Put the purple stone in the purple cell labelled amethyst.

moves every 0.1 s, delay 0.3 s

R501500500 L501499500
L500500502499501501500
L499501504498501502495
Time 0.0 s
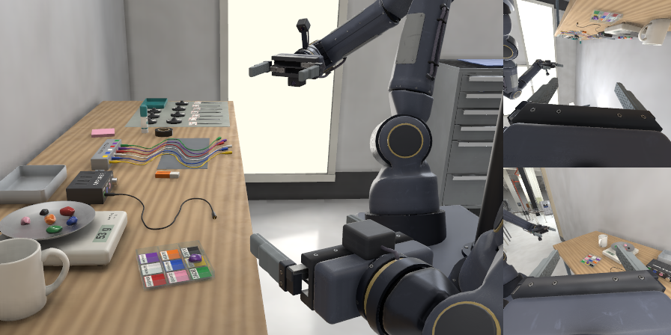C519 R512533506448507415414501552110e593486515 L514557368458507590409499458110e589498340

L497502508495503503500
L496503512492504504492
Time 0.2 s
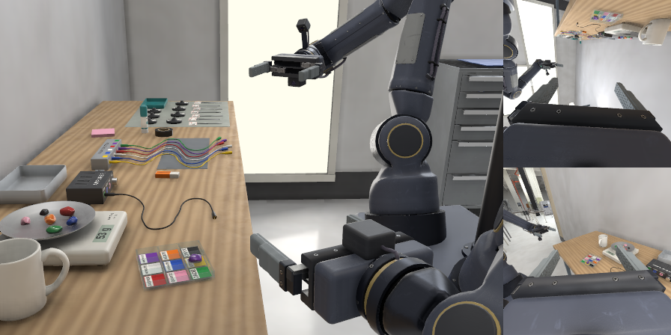C519 R512533506448507415414502552110e593486515 L514556368458507590409499458110e589498340

L493504516489506506500
L492505519487507507495
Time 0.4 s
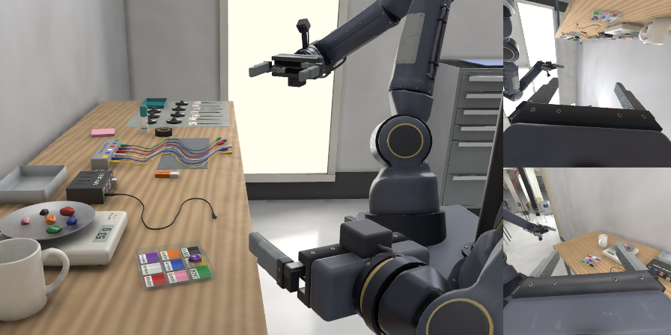C519 R512533505448507415414502552110e593486515 L514557369459508591409497459105e589498340

L491505520486508508500
L491505520486508509495
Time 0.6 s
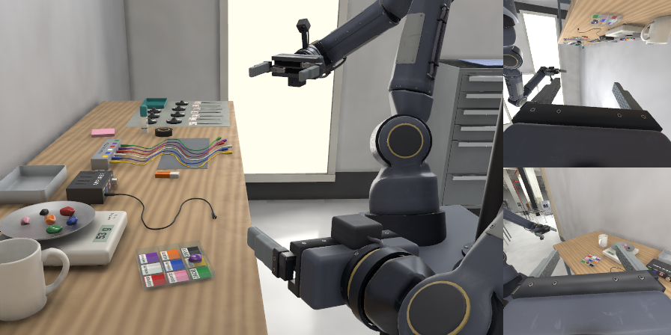C519 R512533505448507415414502552110e593486515 L512558372462513592408491463101e588497340

L491505519486507508500
L491506519486507508496
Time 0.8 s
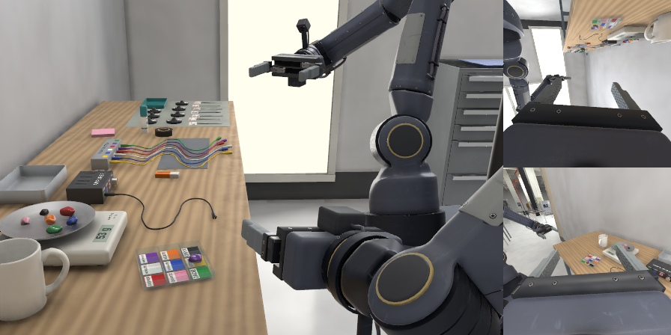C519 R512533505448507415414502552110e593486515 L510559376467521592406482470096e587497341

L491506519486508508500
L491506520486508508495
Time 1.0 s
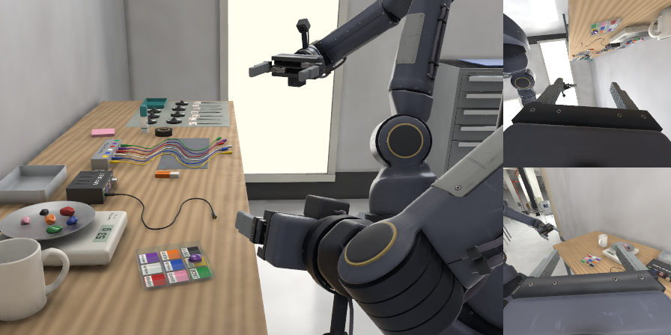C519 R512533506448507415414502552110e593486515 L508560381471528591406473478091e586496342

L491505519486508508500
L491505519486507508495
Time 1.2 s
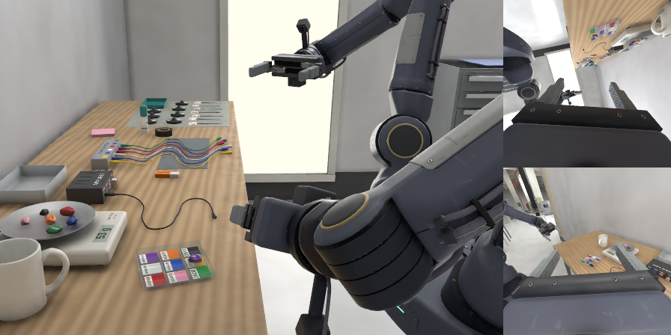C519 R512533506448507415414502552110e593486515 L506562385474536589407466486087e585496344

L490506519486507509500
L491505519486508508496
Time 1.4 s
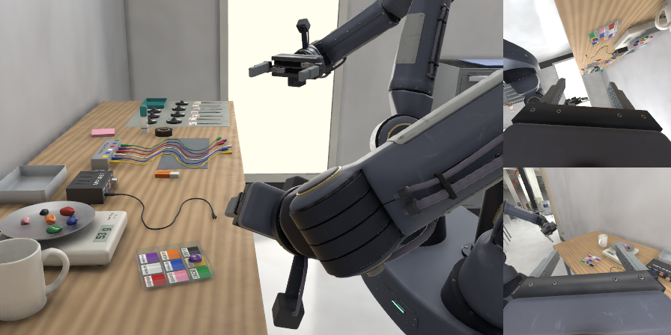C519 R512533506448507415414502552110e593486515 L504563389477544587408460496082e583495345

L490505518486508508500
L490505518486507508495
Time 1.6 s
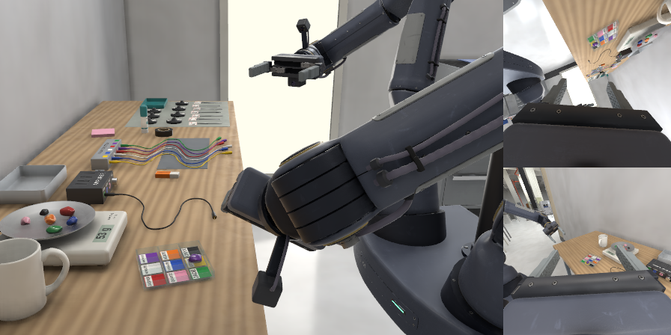C519 R512533506448507415414502552110e593486515 L501565393479552583411454506077e582495346

R501499500 L490505517486507508500
L490505518486508508495
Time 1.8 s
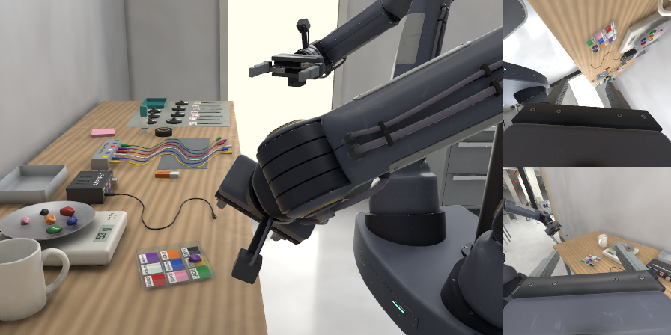C519 R512533506448507415414502552110e593486515 L499566397481559578415450517073e580494347

L490506517487508508500
L490505518486507509495
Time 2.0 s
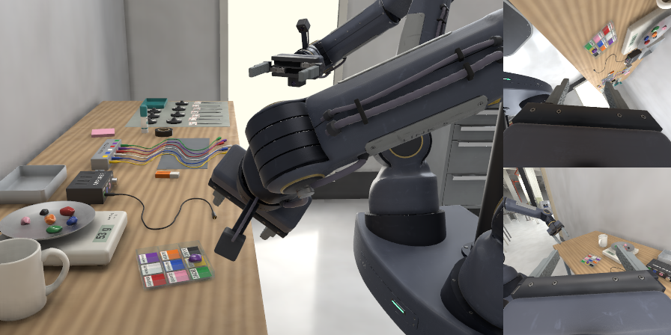C519 R512533506448507415414502552110e593486515 L496567401481566573419448527068e578494349

L490505518486507509500
L490504518486508508496
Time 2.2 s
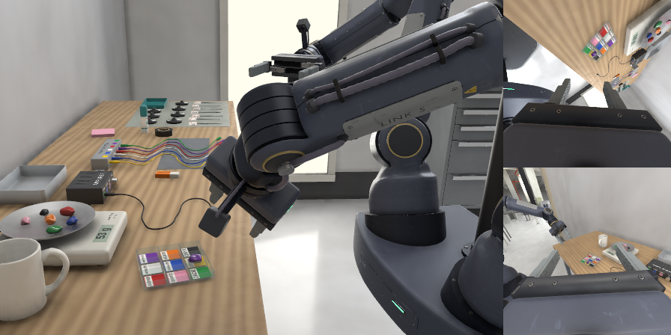C519 R512533506448507415414502552110e593486515 L494568405482572567424447537063e575494351

L489504517486508508500
L489505517486508508495
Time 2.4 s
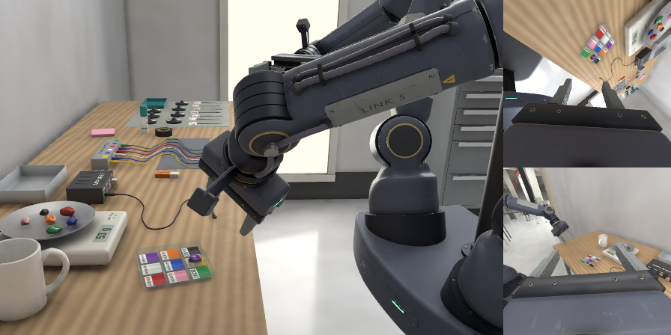C519 R512533506448507415414502552110e593486515 L491570409480578560430446547058e573493353

L489505517486507508500
L489505516486507509495
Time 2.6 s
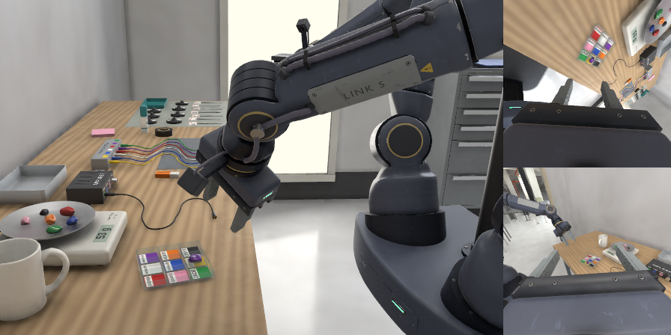C519 R512533506448507415414502552110e593486515 L489571413479582553436448557054e570493356

L490506515486508509500
L490507514486508509496
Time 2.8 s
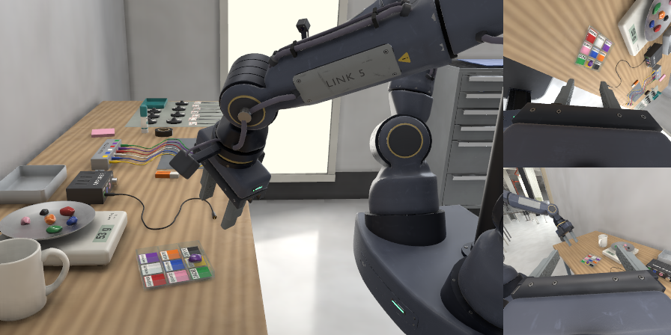C519 R512533506448507415414502552110e593486514 L486572417477586545443451566049e567493359

L491508514486508508500
L491508512487507508495
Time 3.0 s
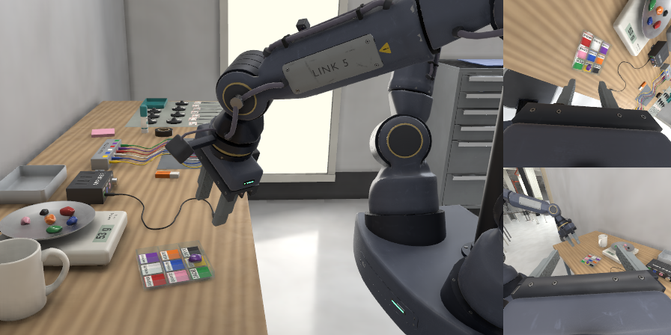C519 R512533506448507415414502552110e593486514 L484573420474589537450455574044e564492363

L491509511487507508500
L491511511486507507500
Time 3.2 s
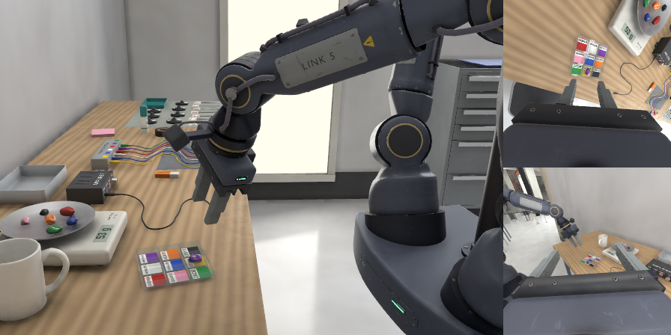C519 R512533506448507415414502552110e593486514 L481575423470591529458460581040e561492368

L492515513488506500500
L493519514492503490496
